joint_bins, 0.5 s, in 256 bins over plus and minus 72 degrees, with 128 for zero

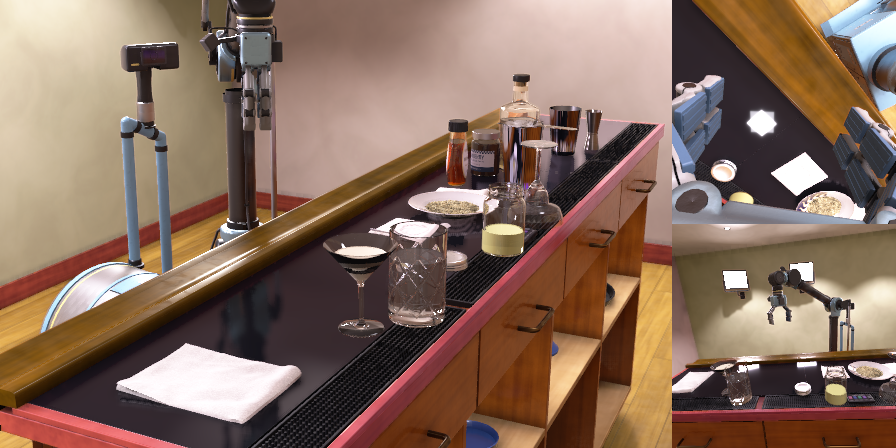R joints 42 -2 63 0 90 -87, 616 -322 258, -1 -1 -100, -71 70 0, 108. Camera 1801 -1572 576, -60 75 -29, 78 62 -1

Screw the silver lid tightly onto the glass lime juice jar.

107 134 138 127 129 113 223
